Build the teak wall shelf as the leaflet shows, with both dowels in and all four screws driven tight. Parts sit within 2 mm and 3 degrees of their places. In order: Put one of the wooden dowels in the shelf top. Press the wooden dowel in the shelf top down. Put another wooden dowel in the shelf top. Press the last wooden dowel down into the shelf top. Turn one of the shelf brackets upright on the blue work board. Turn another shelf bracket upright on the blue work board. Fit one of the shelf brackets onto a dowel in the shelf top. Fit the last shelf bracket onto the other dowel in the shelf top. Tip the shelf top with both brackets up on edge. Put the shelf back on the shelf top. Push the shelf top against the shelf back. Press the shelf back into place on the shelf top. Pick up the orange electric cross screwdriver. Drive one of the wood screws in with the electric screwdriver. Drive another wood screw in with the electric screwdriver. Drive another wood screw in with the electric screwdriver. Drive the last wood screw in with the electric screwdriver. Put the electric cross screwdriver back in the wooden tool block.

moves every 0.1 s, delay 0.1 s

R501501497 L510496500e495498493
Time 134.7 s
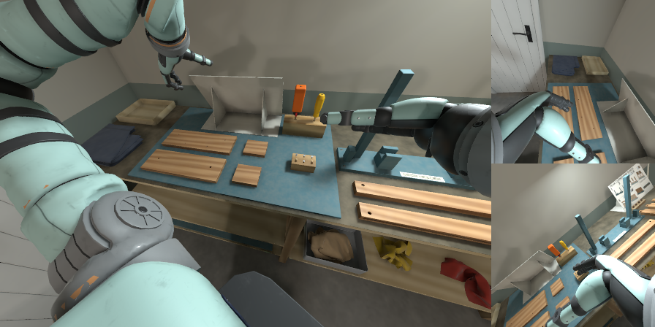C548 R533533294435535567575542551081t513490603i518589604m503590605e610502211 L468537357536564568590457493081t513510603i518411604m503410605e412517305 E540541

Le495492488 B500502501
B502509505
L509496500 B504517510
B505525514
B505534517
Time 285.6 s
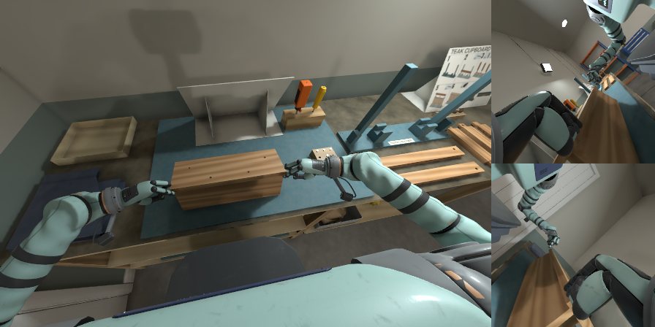C556 R538611313437577508423437511000t518537568i515541605m505537562e626589251 L450611297556577530432564464000t518463568i515461604m505464563e385598210 E490552

R515496509496501496500 L483488501
R511499513496501496500 L480487504
R505501519494502495500 L482490509
R499504525492502494500 L487494513
R494507535491503492500 L490497522
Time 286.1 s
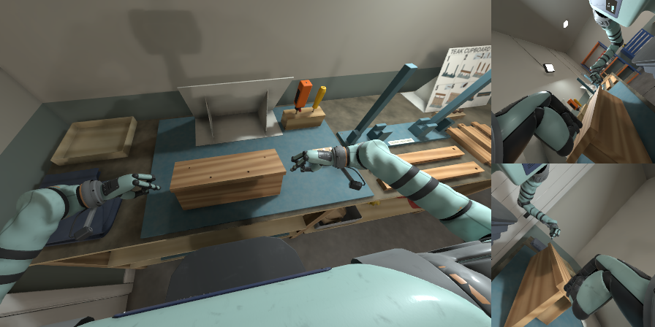C556 R542612320444583502419444519000t518537568i515541605m505537562e628584257 L441606300557577530432564464000t518463568i515461604m505464563e383594210 E490552

R492509543490503490500 L491499530
R492510546489503490500 L491500533
R491510546488504490500 L490501533500499500500
R490508541489504490500 L490500533
R490507533491503491500 L491499530
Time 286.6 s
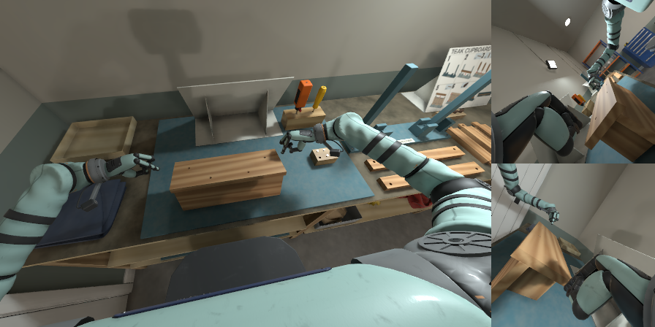C556 R539618343458590485413465533000t518537568i515541605m505537562e619582281 L436606317557577530433564464000t518463568i515461604m505464563e383596225 E490552

R488506522493503492500 L495499517
R483504510495502494500 L499499504
R474504500495502494500 L500498499
R468505495494502494500
R471504493495502496500
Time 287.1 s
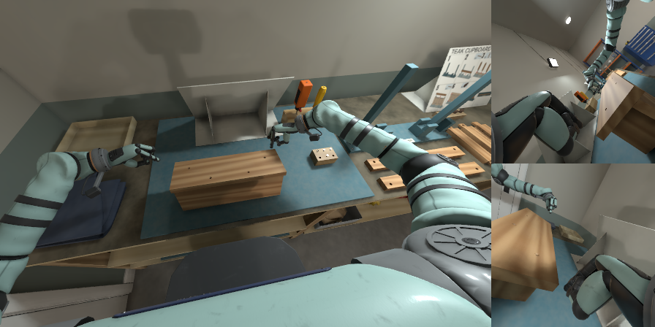C556 R527623350470592473410483541000t518537568i515541605m505537562e606580298 L434606324557577530433564464000t518463568i515461604m505464563e384596233 E490552

R479502492497501497500
R487500490
R492498489
R497497490e503496499
R501497492
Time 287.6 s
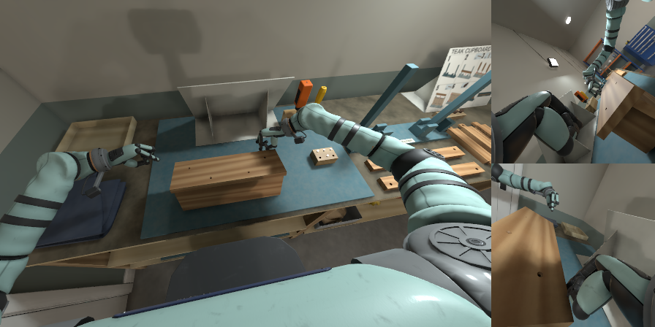C556 R520623346473592471410487542000t518537567i515541605m505537562e604580299 L434606324557577530433564463000t518463568i515461604m505464563e384596233 E490552

R501498492
R501498493
R501498495
hold
R500500500
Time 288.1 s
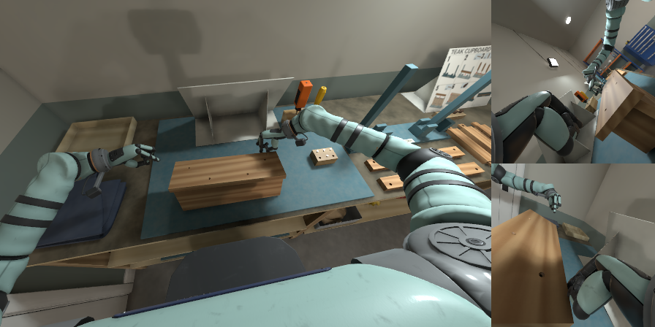C556 R520623343473592471410487542000t518537567i515541605m505537562e606579298 L434607324557577530433564463000t518463568i515461604m505464563e384596233 E490552

R499501503
R499501506
R499498510
R504488516
R509477520
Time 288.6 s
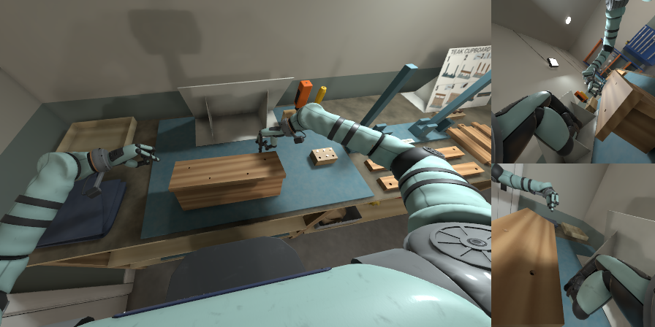C556 R520623348472591470410487542000t518537567i515541605m505537562e604579300 L434607324557577530433564463000t518463568i515461604m505464563e384596233 E490552

R513468517
R516462513
R517460510
R515463509
R509476505
